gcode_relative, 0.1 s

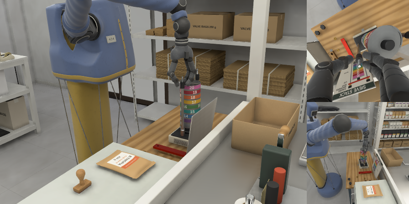R 716 -213 1103, 0 -1 -100, 49 87 -1, 25, tips 0 -24 176, 15 22 177, -15 24 178. Base. Camera 1410 -1474 1556, -53 77 -36, 83 55 -4

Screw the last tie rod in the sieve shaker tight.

G91 G1 X1.1 Y0.4 Z0.1 A0.1 B-0.2 C9.9 S25.4
